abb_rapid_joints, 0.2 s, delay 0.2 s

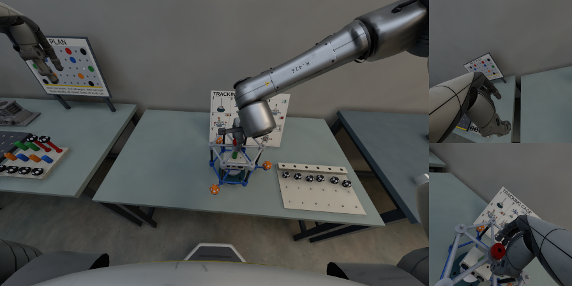R joints 108 46 -108 122 -123 64 -70, 523 -75 1032, 0 -1 -100, 100 2 0, 47, tips 13 19 134, 26 82 136, 7 82 135, -11 43 71. L joints 88 104 -60 135 84 -91 81, 503 418 1312, 0 0 -100, -87 -49 0, 35, tips 13 -16 134, 16 -87 136, 7 -47 80, -11 -43 71. Torso joints 792. Base. Camera 132 4 1486, 64 2 -77, 3 -100 0
T_ROB_R: MoveAbsJ [108.1,45.7,-107.7,122.0,-123.2,63.9,-70.1], vmax, fine, tool0;
T_ROB_R: g_MoveTo 47.1;
T_ROB_R: Set_thumb [13.4,18.9,134.2];
T_ROB_R: Set_index [25.7,82.4,135.6];
T_ROB_R: Set_middle [6.6,82.1,135.5];
T_ROB_R: Set_ring [-10.8,43.5,71.1];
T_ROB_L: MoveAbsJ [88.2,103.7,-59.6,134.6,84.4,-91.1,81.3], vmax, fine, tool0;
T_ROB_L: g_MoveTo 34.8;
T_ROB_L: Set_thumb [12.9,-15.6,133.7];
T_ROB_L: Set_index [15.8,-86.6,135.5];
T_ROB_L: Set_middle [6.9,-46.7,79.8];
T_ROB_L: Set_ring [-11.1,-43.4,71.0];
Set_torso [792.2];
Set_base [0.0,0.0,0.0];

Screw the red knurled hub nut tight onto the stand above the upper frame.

T_ROB_R: MoveAbsJ [116.8,50.7,-126.6,116.2,-117.7,15.6,-117.9], vmax, fine, tool0;
T_ROB_R: g_MoveTo 47.0;
T_ROB_R: Set_thumb [13.6,18.7,134.3];
T_ROB_R: Set_index [25.6,82.7,135.7];
T_ROB_R: Set_ring [-10.8,43.3,70.5];
T_ROB_L: MoveAbsJ [88.1,103.8,-59.7,134.5,84.4,-90.9,81.0], vmax, fine, tool0;
T_ROB_L: g_MoveTo 34.9;
T_ROB_L: Set_thumb [13.0,-15.3,133.7];
T_ROB_L: Set_index [16.3,-87.0,135.5];
T_ROB_L: Set_middle [6.9,-46.8,79.7];
T_ROB_L: Set_ring [-11.1,-43.6,70.7];
Set_base [-0.1,0.2,0.0];
